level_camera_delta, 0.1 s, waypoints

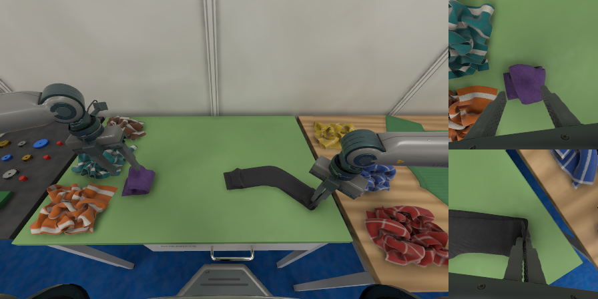R 323 546 258, 1 100 -1, 71 -2 -70, 4. L -341 467 331, 8 100 2, 99 -8 14, 70. Base. Head 0 48. Camera 1373, 0 74 67, 100 0 0

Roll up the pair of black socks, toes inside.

R492487508481499480498 L500501501500500500500 B499499500 E501500
